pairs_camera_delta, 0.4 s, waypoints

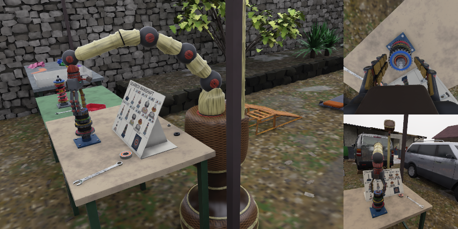R -493 -27 1544, 8 94 34, 10 -35 93, 85. Base. Camera 670, -7 -93 -35

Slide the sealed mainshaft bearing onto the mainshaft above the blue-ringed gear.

position x=+16 y=-32 z=-29 rotation rx=-0.2 ry=-1.6 rz=-0.7 grip=-6 | base forward=+0 left=+0 turn_left=+0.0
